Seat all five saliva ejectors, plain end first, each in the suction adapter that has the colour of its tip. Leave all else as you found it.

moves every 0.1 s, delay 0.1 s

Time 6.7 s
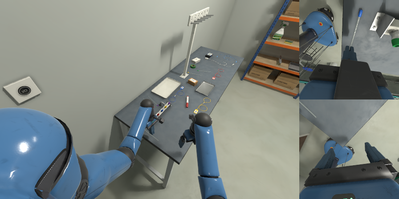C545 R559681343495600505597503524094e558643263 L503701372504599488561507579002e474648303 E528544

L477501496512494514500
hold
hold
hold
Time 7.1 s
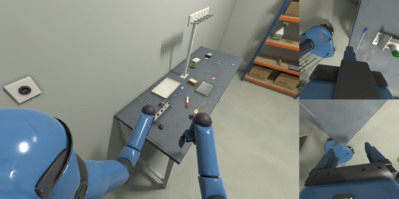C545 R559681344495600506597503524094e558643263 L497701371492600499556505582000e473650297 E528544

L504502500498501496517
L508503499494501492500
L514506498489502485500
L521509498485503478500
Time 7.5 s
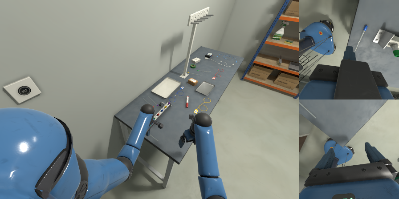C545 R559681344495600506597503524094e558643263 L501703371505599490559505581009e473649301 E528544

L523511498482504473500
L523509498481505471500
L519507498483504474500
L514507498486503479500
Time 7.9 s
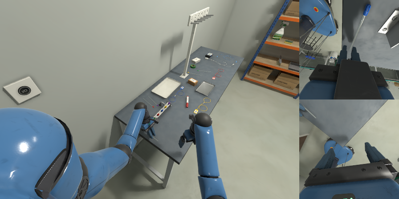C545 R559681343495600506597503524094e558643263 L510707369540584463565502576017e471642314 E528544

L509508499492501487500
L504508500497500495500
L501507500
L500505500500500500497
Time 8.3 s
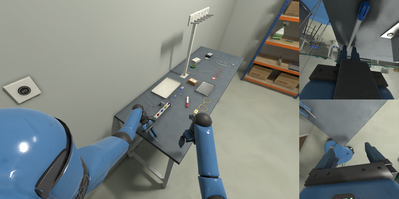C545 R559681343495600506597503524094e558643263 L513711369549575456566500575017e471636322 E528544

L500502500
hold
L500502500501500501497
L500502499500500501497
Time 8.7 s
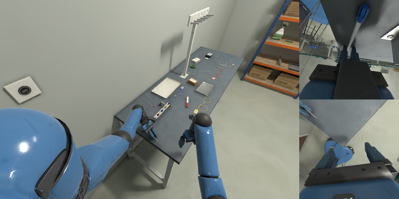C545 R559681343495600506597503524094e558643263 L513711369549575456566500575014e471636322 E528544

hold
L500502499500500500497
hold
L500502499500500501497
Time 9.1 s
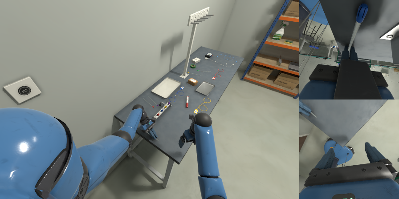C545 R559681343495600506597503524094e558643263 L513711370550575456566500575007e471636323 E528544

hold
hold
L500501499500500500507
hold
hold
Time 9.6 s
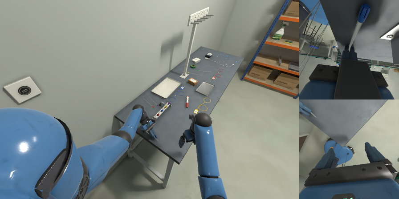C545 R559681343495600506597503524094e558643263 L513711369549575456566500575006e471636322 E528544

hold
hold
hold
L500497500
L500490501
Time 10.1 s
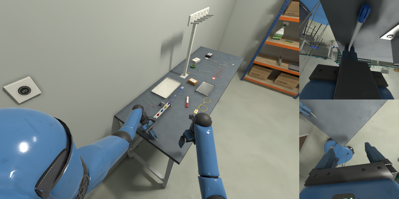C545 R559681343495600506597503524094e558643263 L513711369549575456566500575006e471636322 E528544

L500480502501500499500
L497473501503501498500
L489475501509506493500
L481481502516511488500
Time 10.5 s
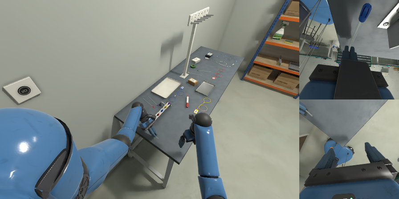C545 R559681343495600505597503524094e558643263 L512702370551576459567495574006e469641316 E528544

L474490503522514485500
L471498503527516484500
L470501502530517485500
L471501500531517488500
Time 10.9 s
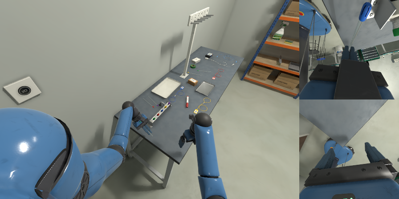C545 R559681343495600505597503524094e558643263 L500698372560576474576456549006e462647305 E528544

L471500499531517491500
L472499498532517493500
L472498496533516494500
L473496495533516496500
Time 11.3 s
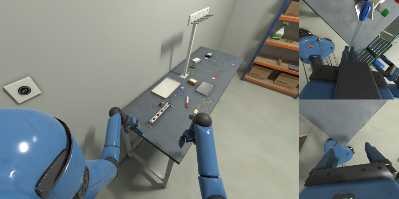C545 R559681343495600506597503524094e558643263 L488698371566575495575434501006e457653293 E528544

L474494494533516499500
L474492492533516502500
L475491491533515504500
L476490490533515506500
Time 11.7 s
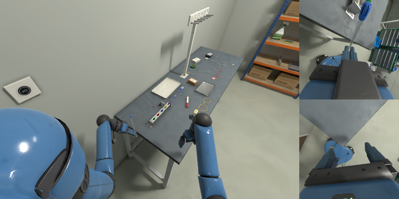C545 R559681343495600505597503524094e558643263 L476695368568572516569446452006e457656280 E528544

L478488490533515508500
L479486489532514510500
L479485488532513512500
L480484487531513513500
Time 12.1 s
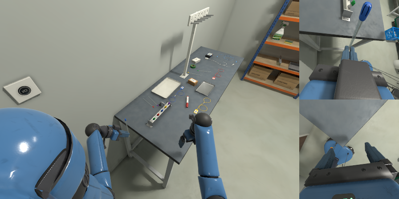C545 R559681343495600505597503524094e558643263 L466689363564568536559487420006e460657267 E528544

L484485488526511513500
L488487491521509512500
L492491493515506509500
L495494496509503506500
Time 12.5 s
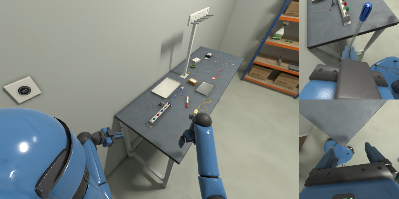C545 R559681344495600506597503524094e558643263 L459683359559563551544528415006e464657259 E528544

hold
hold
hold
L500500499 B501498501
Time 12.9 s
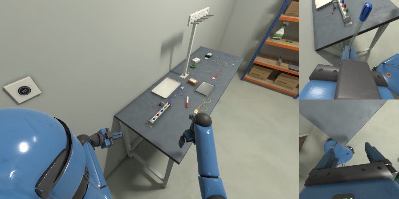C545 R559681343495600506597503524094e558643263 L458682358557562554542534416006e465657258 E528544

B504494504
B508488509
B513481513
B518474518
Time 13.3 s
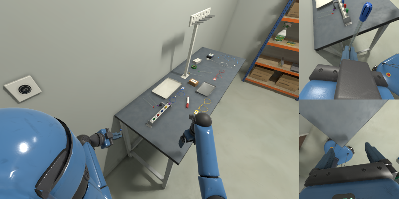C545 R559680344496600506597503524094e560643263 L459682358558562554542534416006e467657258 E528544

B522468522
B525463526
B529458529
B532454532
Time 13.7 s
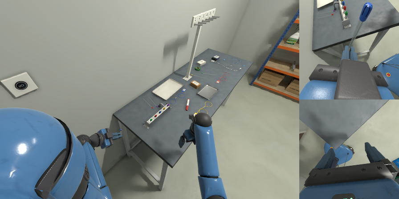C545 R559681344495600506597503524094e559643263 L458682358557562554542534416006e466657258 E528544

B534451535
L501500501 B537448538
B539446539
B540444540
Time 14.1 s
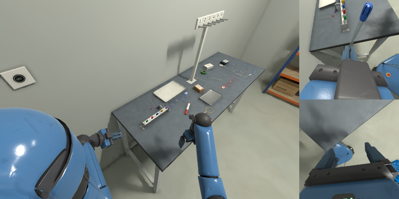C545 R559681344495600506597503524094e559643264 L458682358557562554542534416006e465657259 E528544

B540443540
B541443540
B540444540
B539445539
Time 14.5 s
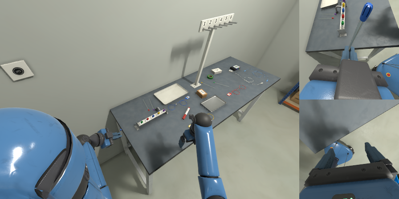C545 R558681344495600506597503524094e558643263 L458682358557562554542534416006e465657259 E528544

B537447538
B535451535
B532454532
B529458529
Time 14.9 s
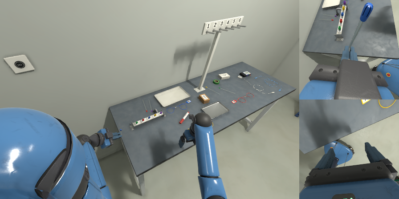C545 R558681343495600506597503524094e558643263 L458682358557562554542534416006e464657258 E528544

B525463527
B521469523
B518474518
B514480513
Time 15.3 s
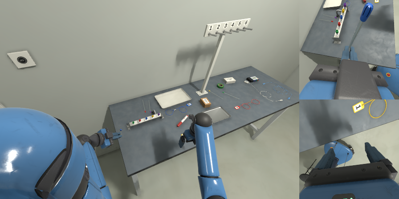C545 R558681343495600506597503524094e558643263 L458682358557562554542534416006e464657258 E528544

B509487509
B504493505
B502497503
B503496504
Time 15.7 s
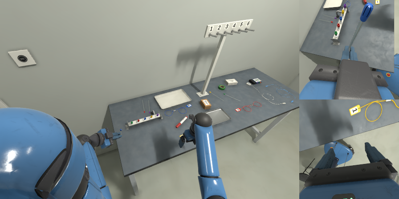C545 R558681343495600505597503524094e558643263 L458682358557562554542534416006e465657258 E528544

B507492506
B512487510
B516483514
B519479517
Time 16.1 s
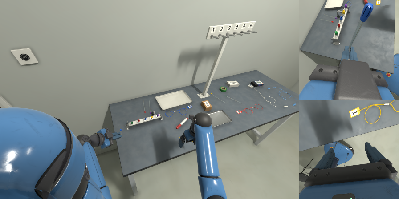C545 R559680344496600506597503524094e559643263 L458682358557562554542534416006e466657259 E528544

B523475519
B526472523
B529470526
B531467528
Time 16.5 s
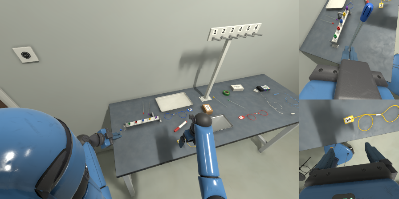C545 R559680344495600506597503524094e559643263 L458682358557562554542534416006e466657259 E528544

B534464529
B536462531
B538460533
B539459535
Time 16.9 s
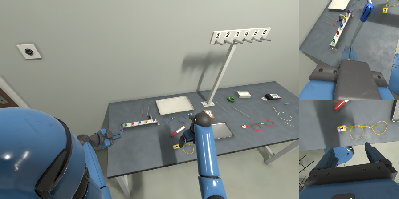C545 R559681344495600506597503524094e558643263 L458682358557562554542534416006e465657258 E528544

B540458535
B540458535
B540458536
B540458536
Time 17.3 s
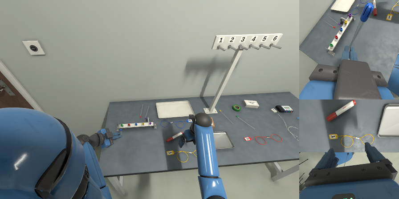C545 R559681343495600506597503524094e558643263 L458682358557562554542534416006e465657258 E528544

B540458535
B539460533
B537461532
B535463531
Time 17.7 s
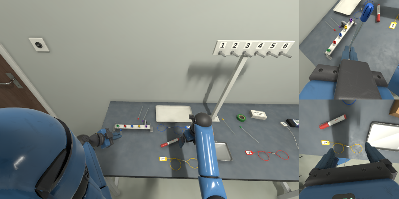C545 R558681343495600506597503524094e558643263 L458682358557562554542534416006e465657258 E528544

B532465529
B530468526
B527471524
B524475522
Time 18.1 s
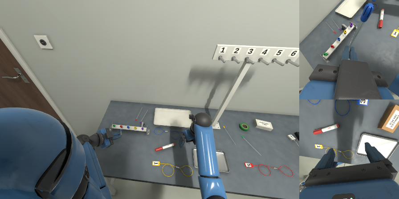C545 R558681343495600506597503524094e558643263 L458682358557562554542534416006e465657258 E528544

B521478518
B517481515
B513485512
B509489509
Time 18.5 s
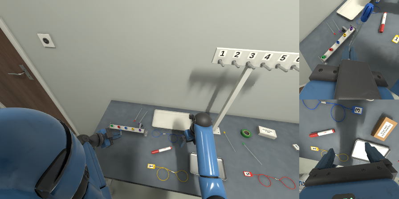C545 R558681343495600505597503524094e558643263 L458682358557562554542534416006e464657258 E528544

B506493505
hold
hold
L499500501
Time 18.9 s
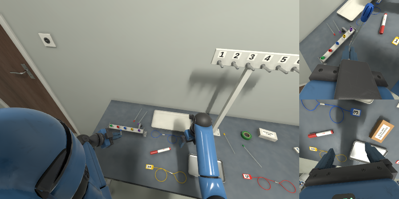C545 R558681343495600506597503524094e558643263 L458682358557562554542534416006e465657258 E528544

L499502505500499500500
L499505512500498499500
L499509523500497498500
L498512531500496498500
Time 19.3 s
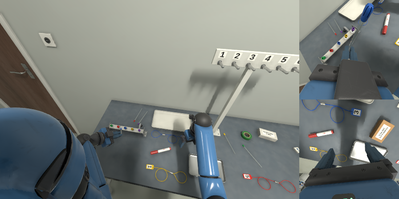C545 R559681344495600506597503524094e558643263 L458685364557561555544533417006e463657262 E528544

L498512529500496499500
L499509523500496499500
L499505515
L500503509500498500500
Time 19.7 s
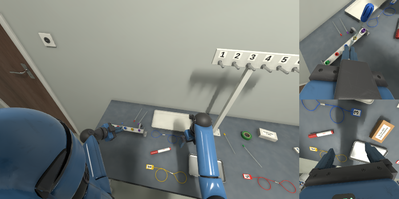C545 R559681343495600505597503524094e559643263 L457689374555560557549532419006e460657268 E528544

L500501504
hold
hold
hold
L502499501
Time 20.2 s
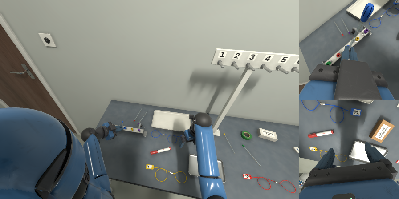C545 R559681343495600506597503524094e558643263 L457689375554560558550532420006e459657269 E528544

L505498502501500499500
L505499504
L505501504
L504501504
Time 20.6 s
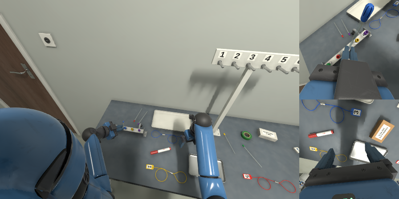C545 R559681343495600506597503524094e558643263 L459689377555559559550533420006e459657269 E528544

L503501503
L503501502
L502501501501501499500
L499501500504503494500
